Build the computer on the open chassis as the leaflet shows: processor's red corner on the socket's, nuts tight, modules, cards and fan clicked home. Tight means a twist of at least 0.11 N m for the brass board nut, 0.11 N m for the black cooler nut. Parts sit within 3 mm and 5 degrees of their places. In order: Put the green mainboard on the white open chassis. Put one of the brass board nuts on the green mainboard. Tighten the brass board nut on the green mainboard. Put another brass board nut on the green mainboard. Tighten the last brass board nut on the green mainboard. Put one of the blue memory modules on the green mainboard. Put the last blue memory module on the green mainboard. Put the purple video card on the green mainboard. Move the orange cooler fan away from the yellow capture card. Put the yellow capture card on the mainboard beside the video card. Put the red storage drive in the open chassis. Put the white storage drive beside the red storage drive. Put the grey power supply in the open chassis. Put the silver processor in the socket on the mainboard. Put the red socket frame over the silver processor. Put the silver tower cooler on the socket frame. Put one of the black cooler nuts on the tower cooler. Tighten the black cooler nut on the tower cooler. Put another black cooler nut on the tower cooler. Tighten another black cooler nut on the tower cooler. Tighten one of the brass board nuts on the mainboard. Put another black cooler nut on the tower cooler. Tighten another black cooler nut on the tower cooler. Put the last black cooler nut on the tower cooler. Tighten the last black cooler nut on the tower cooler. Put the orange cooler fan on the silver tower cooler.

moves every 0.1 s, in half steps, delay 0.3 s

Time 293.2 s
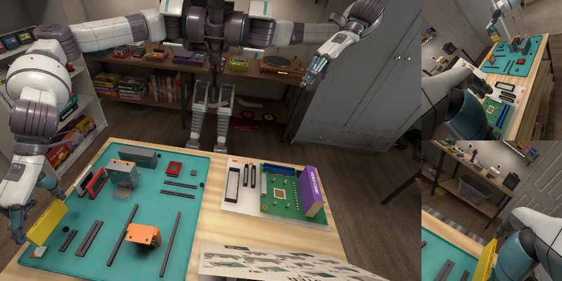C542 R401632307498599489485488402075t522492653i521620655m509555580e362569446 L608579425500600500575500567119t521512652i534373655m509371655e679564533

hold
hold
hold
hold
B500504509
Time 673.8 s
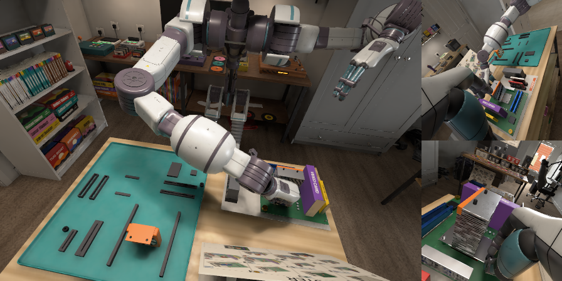C542 R575662344509598520599494486002t522543653i524573654m509556578e448583387 L632579411500600500574500567119t521512652i534373655m509371655e702564519

R500500500500508500500
R500500500500516500500
R500500500499518498500
R500500500499516498500
R500500500500510500500
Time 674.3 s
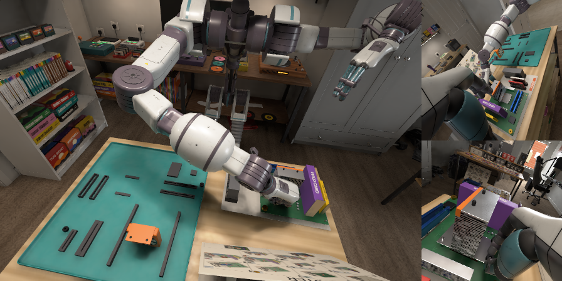C542 R575662344510598520598494481002t522543653i524573654m509556578e448581387 L632579410500600500574500567119t521512652i534373655m509371655e702564519

R500500500500504500500
hold
hold
R500500500500508500500
R500500500500516500500
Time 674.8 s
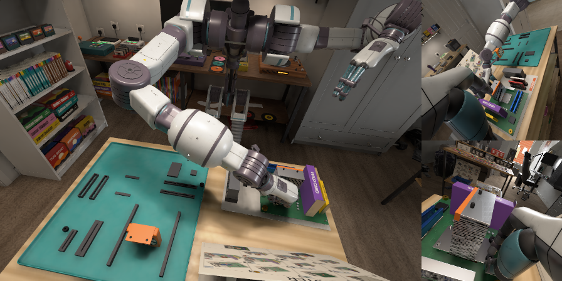C542 R574662344512598518596494471002t522543653i524573654m509556578e445578387 L632579411500600500574500567119t521512652i534373655m509371655e702564519

R500500500500518500500e499462496
R500500500500516500500
R500500500499510498500
hold
hold
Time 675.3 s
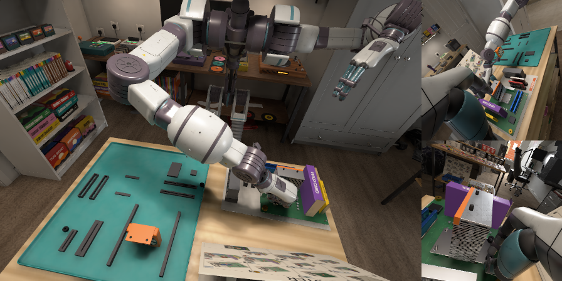C542 R574662344514598517592494461002t522543653i524573654m509556578e445573387 L632579411500600500574500567119t521512652i534373655m509371655e702564519

R502500499500508500500
R500500500500516500500
R500500500500518500500
R500500500500516500500e515450493
R500500500500510500500
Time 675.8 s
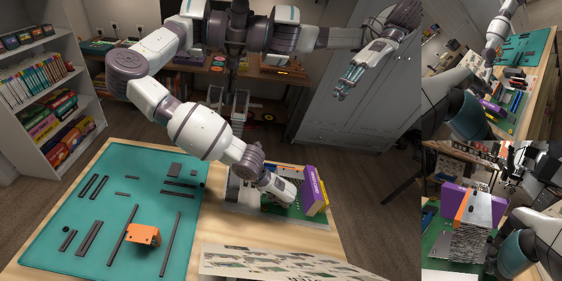C542 R574662344515598516589493455002t522542653i524573654m509556578e445569387 L632579410500600500574500567119t521512652i534373655m509371655e702564519

hold
hold
hold
R500500500500508500500
R500500500500516500500t505520493
